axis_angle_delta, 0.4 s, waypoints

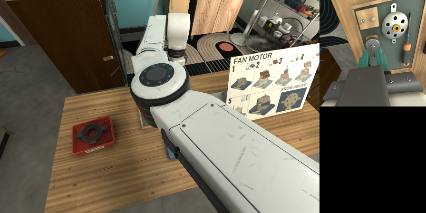R 968 21 120, -1 0 -100, -100 -4 1, 20. Base. Head -12 56. Camera 512 181 576, 55 -11 -83, -20 -98 0

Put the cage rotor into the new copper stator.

position: 0.0 -0.1 -1.8; rotation: 0.35 -0.90 0.25 0.2
base: 0.0 0.0 0.0
head: 0.1 0.0
